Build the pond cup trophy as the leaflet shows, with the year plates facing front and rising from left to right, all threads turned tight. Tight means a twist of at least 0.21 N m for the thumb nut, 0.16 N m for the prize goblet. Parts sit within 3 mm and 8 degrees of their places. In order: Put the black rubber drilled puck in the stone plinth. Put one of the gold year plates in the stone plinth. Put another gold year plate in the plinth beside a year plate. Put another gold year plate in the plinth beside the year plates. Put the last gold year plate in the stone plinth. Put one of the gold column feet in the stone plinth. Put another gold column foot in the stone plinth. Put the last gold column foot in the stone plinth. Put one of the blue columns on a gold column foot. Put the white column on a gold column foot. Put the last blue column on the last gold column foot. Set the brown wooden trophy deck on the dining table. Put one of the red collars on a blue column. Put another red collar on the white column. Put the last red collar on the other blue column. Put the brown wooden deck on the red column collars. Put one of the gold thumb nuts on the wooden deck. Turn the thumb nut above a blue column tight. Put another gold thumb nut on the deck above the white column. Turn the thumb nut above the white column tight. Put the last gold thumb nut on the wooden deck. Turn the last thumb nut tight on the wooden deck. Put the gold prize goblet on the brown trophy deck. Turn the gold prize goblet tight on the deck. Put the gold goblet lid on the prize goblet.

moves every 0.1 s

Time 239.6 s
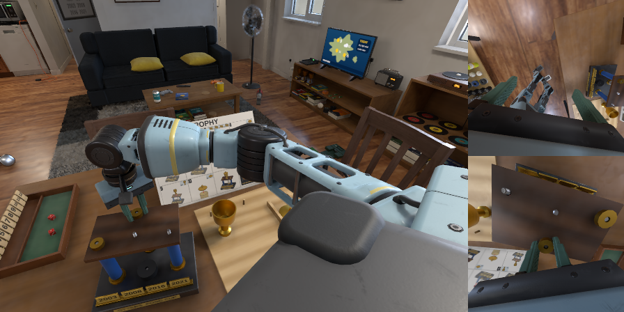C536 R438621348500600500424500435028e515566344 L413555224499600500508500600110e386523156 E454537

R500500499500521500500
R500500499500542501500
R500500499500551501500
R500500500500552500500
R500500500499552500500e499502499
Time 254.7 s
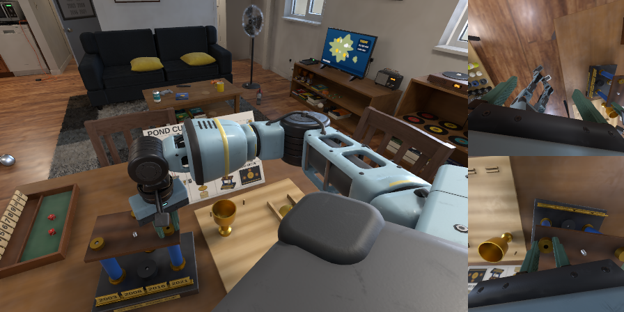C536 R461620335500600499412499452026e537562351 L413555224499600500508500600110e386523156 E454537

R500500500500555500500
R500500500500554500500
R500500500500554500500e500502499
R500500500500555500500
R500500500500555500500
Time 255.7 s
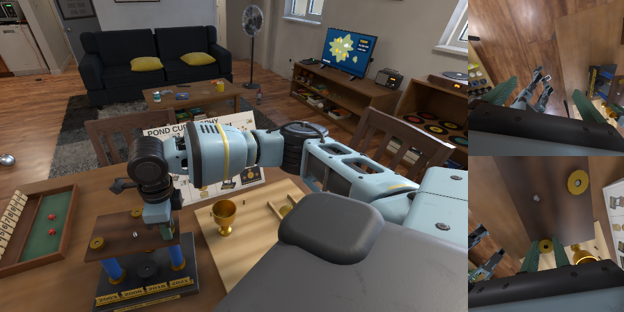C536 R461620335500600499496501600026e537568350 L413555224499600500508500600110e386523156 E454537

R500500500500555500500e501503499
R500500500500554500500
R500500500500554500500
R500500500500555500500
R500500500500555500500
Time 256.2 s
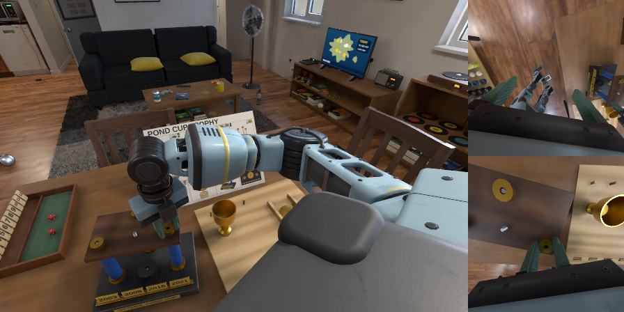C536 R461620335500600499583501556026e537571349 L413555224499600500508500600110e386523156 E454537

R500500500500554500500e500504499
R500500500500554500500
R500500500500555500500
R500500500500555500500
R500500500500555500500e499506498
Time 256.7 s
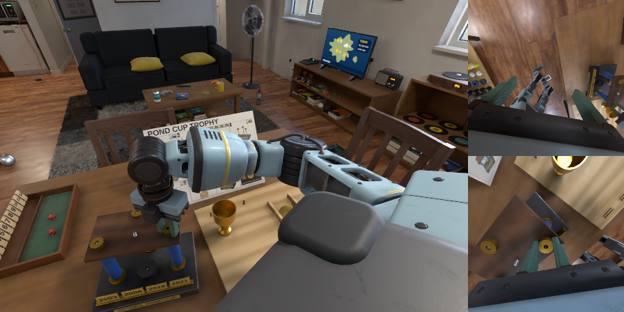C536 R461620335499600499591500459026e537575348 L413555224499600500508500600110e386523156 E454537

R500500500500554500500
R500500500500551500513
R500500500500533500500
hold
hold
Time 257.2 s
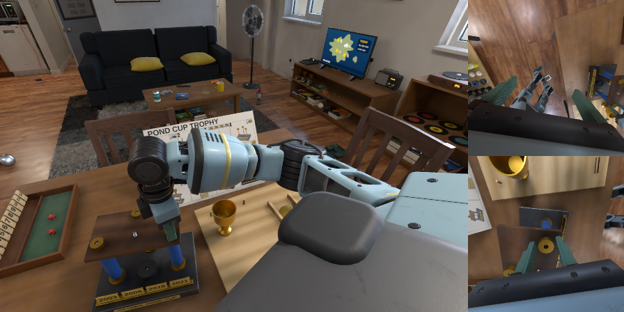C536 R461620335499600499552500415039e537577347 L413555224499600500508500600110e386523156 E454537

R500501500500496500500
R500500500500477500500
R500499500500456500500e500490503
R500499500500446500500
R500499500500445500500
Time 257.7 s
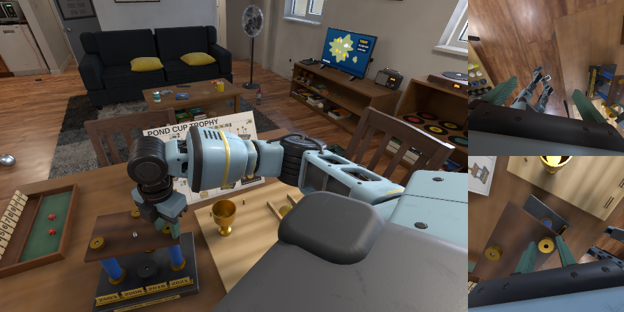C536 R461620335499600499593500463039e537575348 L413555224499600500508500600110e386523156 E454537

R500501500500445500500
R500500500500444500500
R500499500500444500500e500491503
R500500500500444500500
R500500500500445500500
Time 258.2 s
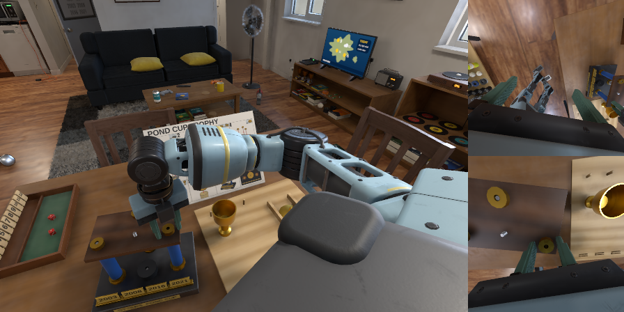C536 R461620335500600499579501562039e537571349 L413555224499600500508500600110e386523156 E454537

R501500500500445500500
R500499500500444500500
R500500500500444500500e499491502
R500500500500445500500
R500500501500445500500
